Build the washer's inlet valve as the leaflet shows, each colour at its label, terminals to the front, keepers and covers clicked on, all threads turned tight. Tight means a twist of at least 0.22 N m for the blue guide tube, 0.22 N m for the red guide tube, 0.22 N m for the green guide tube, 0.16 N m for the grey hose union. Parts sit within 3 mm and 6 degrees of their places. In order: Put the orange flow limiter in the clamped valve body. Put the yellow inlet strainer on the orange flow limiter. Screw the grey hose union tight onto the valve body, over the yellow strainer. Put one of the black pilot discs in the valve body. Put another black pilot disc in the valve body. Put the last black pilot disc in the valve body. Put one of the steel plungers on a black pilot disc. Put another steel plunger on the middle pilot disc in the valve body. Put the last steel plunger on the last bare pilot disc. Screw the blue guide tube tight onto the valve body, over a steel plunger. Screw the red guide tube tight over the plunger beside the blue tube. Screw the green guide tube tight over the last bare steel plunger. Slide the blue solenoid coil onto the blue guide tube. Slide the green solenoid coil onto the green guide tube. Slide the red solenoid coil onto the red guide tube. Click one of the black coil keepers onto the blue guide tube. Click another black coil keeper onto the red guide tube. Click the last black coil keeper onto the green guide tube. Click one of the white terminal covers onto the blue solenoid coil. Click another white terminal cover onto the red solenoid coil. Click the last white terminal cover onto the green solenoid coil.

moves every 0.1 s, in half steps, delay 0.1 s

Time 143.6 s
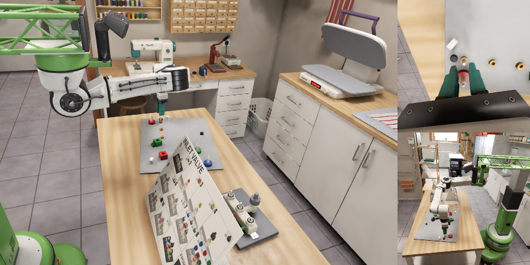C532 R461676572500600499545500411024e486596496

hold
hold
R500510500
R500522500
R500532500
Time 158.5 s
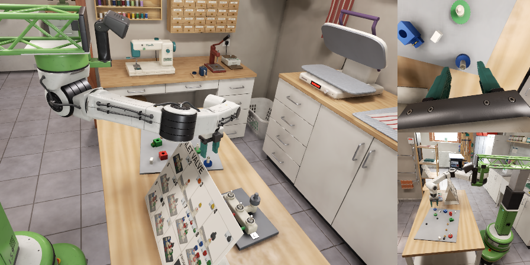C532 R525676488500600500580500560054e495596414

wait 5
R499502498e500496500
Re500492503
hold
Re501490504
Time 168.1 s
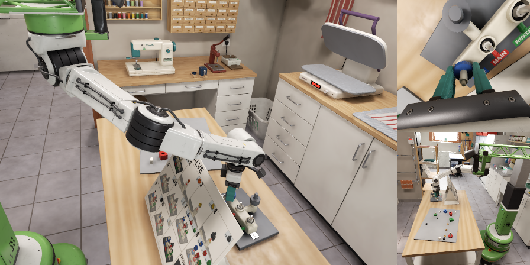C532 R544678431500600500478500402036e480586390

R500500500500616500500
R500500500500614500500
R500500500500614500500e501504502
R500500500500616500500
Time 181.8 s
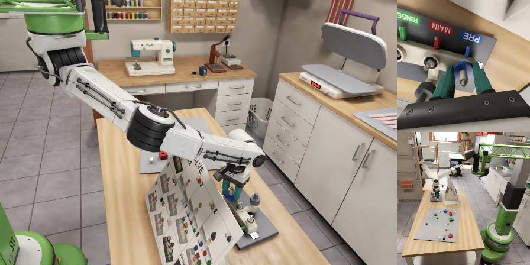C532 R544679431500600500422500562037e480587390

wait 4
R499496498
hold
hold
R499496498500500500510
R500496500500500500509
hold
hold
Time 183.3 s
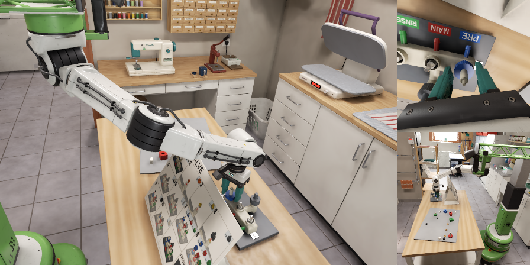C532 R544679431500600500423500564046e480587390

R500500500500392500500
R498500501500382500500
R498500501500380500500
R500498500500380500500
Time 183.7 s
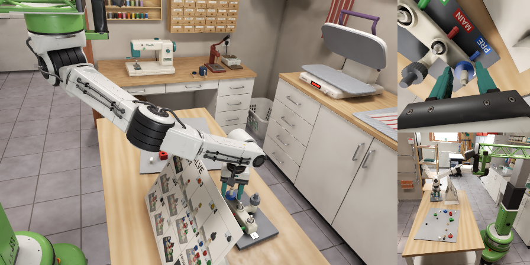C532 R544679431500600500400500499046e480587390

R500498500500380500500
R500500500500382500500
R500500500500382500500
R500500500500380500500
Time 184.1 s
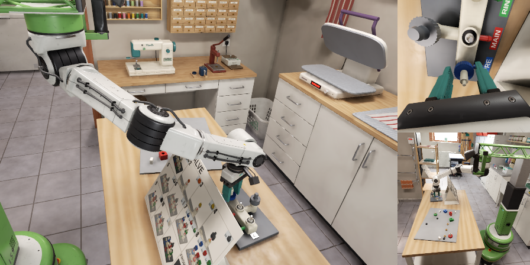C532 R544679431500600500438500421046e480587390

R500498500500380500500
R500498500500380500500
R500500500500380500500
R499500498500382500500
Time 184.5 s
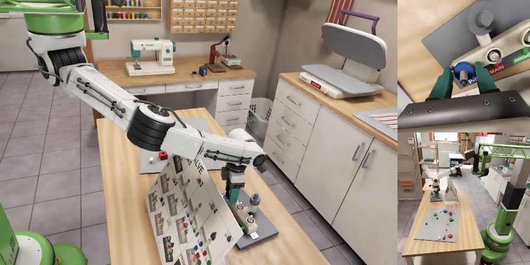C532 R544679431500600500523500403046e480586391

R497500500500382500500
R500498500500380500500
R500498500501380502500e495510497
R500500500501382502500
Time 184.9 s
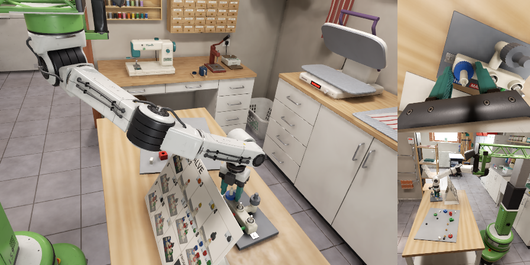C532 R544679430500600499590500457046e480586390

R500500500500382500500
R500498500500380500500
R498498501500380500500
R500500500500380500500
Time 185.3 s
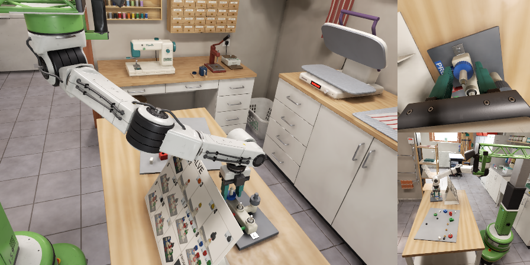C532 R544679431500600500590500544046e480587390

R500500500500408500460
R500500500500456500460
R500498500500488500460
R499498498500500500460
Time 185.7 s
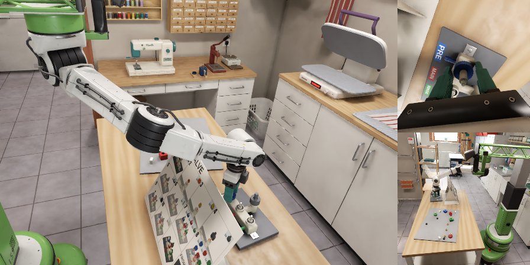C532 R544679431500600500545500589042e480587390

R500498500500502500490
R500498500500500500490
R500498500500526500490
R500498500500574500500
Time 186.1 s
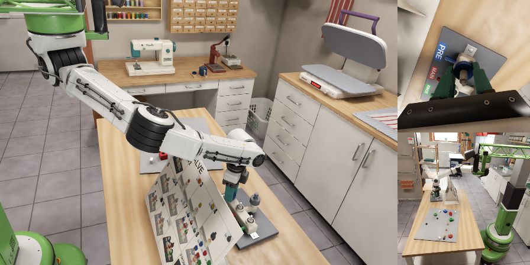C532 R544679430500600500545500589037e480587390

R500498500500608500500
R500500500500618500500
R500500500500620500500
R500500500500620500500
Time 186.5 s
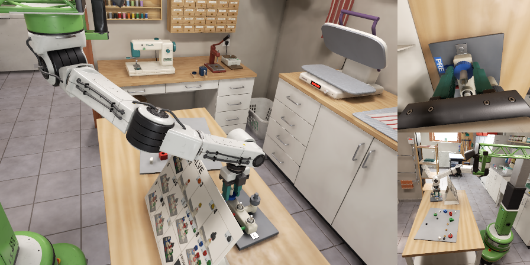C532 R544679430500600500592500540037e480587390

R500500500500620500500
R500498500500620500500
R501498502500620500500
R501498502500618500500
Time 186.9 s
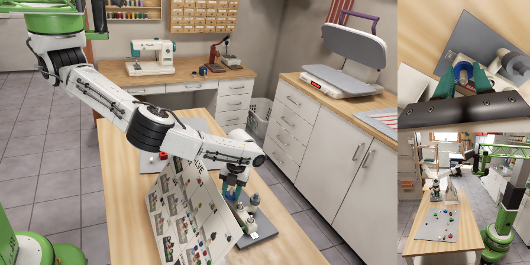C532 R544679430500600500588500453037e480587390

R501498502499618498500
R500500500499620498500
R500500500499620498500e500504500
R502500499499620498500
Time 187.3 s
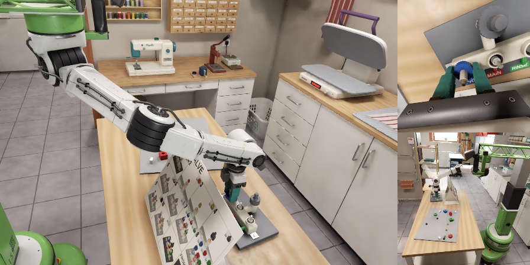C532 R544679430499600500518500402037e480587390

R502498499499620498500
R502498499499620498500
R500498500500618500500
R500500500500618500500
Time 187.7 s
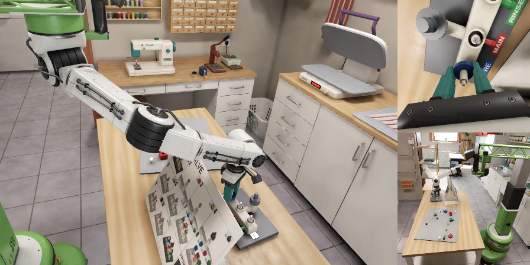C532 R544679431500600500434500425037e480587390

R500500500500620500500
R500500500500620500500
R500500500498622501500
R500500500500622500500e496508498
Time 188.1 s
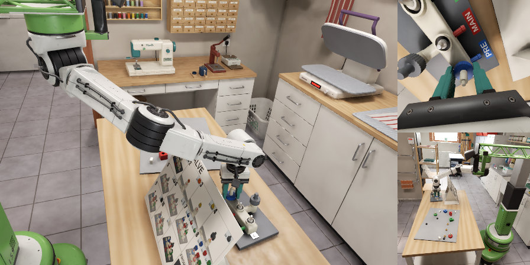C532 R544679431500600500400500503037e480587390

R500498500500596500500
R500500500499548498500
R500500500
R500500500500504500500
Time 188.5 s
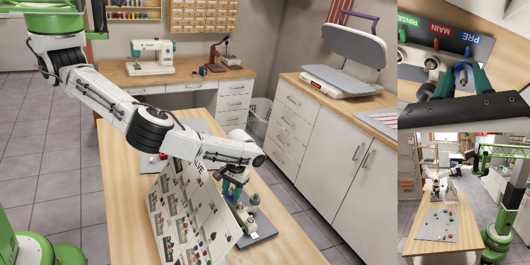C532 R544679430500600500421500561037e480588390

hold
hold
R500498500500500500510
hold
hold
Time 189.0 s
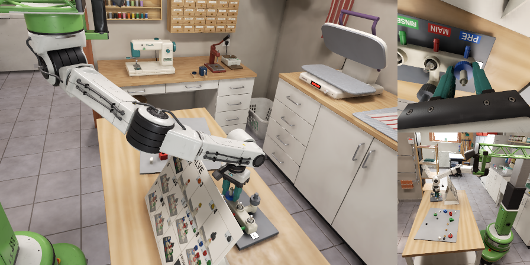C532 R544679431500600500423500564036e480588390

hold
R500500500
hold
R500500500500478500500
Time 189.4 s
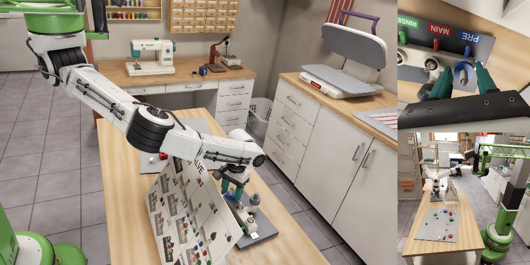C532 R544679431500600500423500564046e480588390

R500498500500442500500
R500498500500416500500
R498500501500408500500
R499500498500408500500
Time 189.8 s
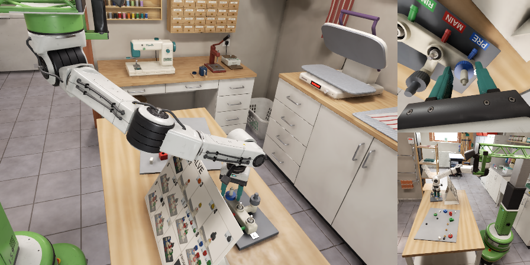C532 R544679431500600500403500523046e480587390

R499498498500408500500
R500498500500428500460
R500500500500466500460
R500500500500492500460
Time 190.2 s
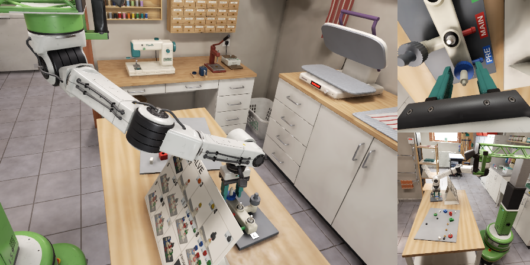C532 R544679431500600500406500466046e480587390

hold
hold
R500498500500500500460
hold
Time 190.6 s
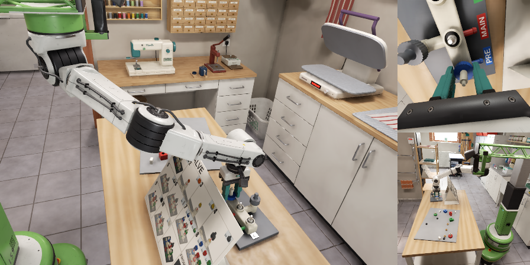C532 R544679430500600500406500465037e480587390

hold
R500498500500508500500
R500498500500522500500
R500498500500532500500
R500500500500536500500
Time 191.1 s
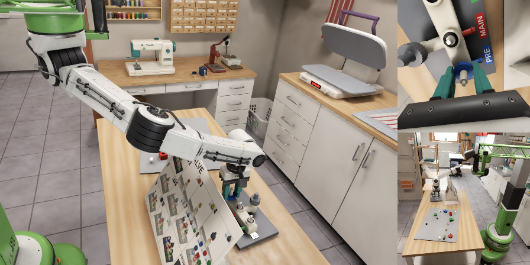C532 R544679430500600500404500472037e480587390

R500500503500532500500
hold
hold
hold
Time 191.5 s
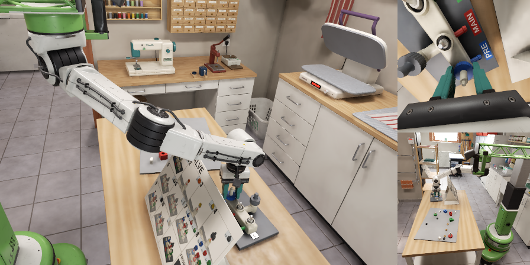C532 R544679430500600499401500489037e480587390

R500500500502504499510
hold
hold
R500500500500502500500
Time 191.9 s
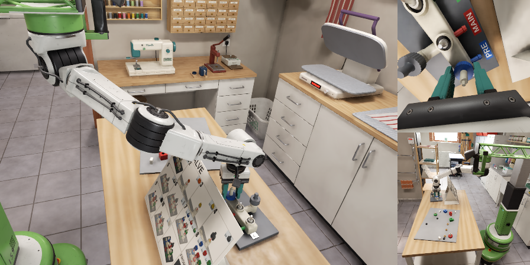C532 R544679431500600500401500490044e480587390

hold
R500498500
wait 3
R500484500
R498466501
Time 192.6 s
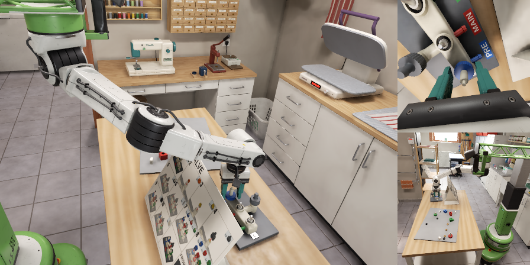C532 R544679431500600500400500490047e480587390

R497438503500498500500
R492422512500494500507
R473434542500480500500
R451462572500464500500
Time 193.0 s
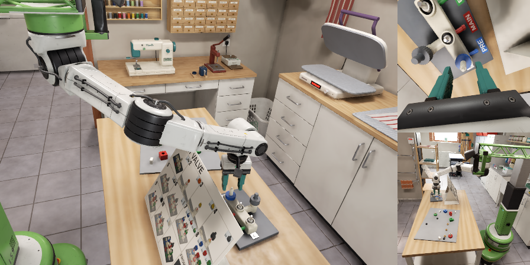C532 R543667432500600500401500488047e479580388

R440484586498456501500
R439498589500454503500
R438504590501452502500
R438506590501454502500
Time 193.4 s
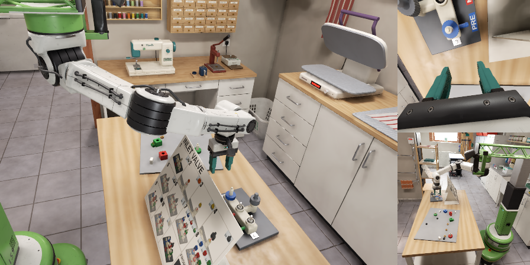C532 R533662446500600499407500463054e481575390

R438506590500454500500
R438506590500454500500
R438504590500454500500
R438504590501454502500e530510556
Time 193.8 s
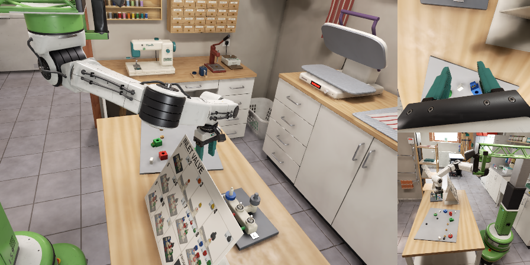C532 R518664469500600500429500430054e487575398

R438504590501454502500e529514562
R439504589500454500500e529514567
R438504590500454500500e529510573
R438504590500454500500
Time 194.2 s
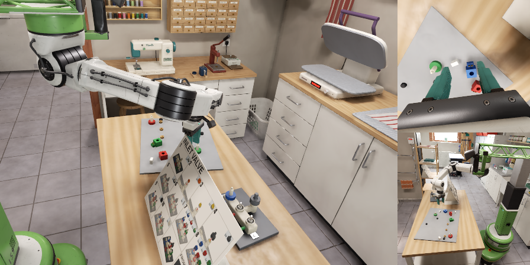C532 R506664486500600500453500412054e494577412

R438504590500454500500
R438504590500454500500
R439506589501454502500
R439506589501454502500
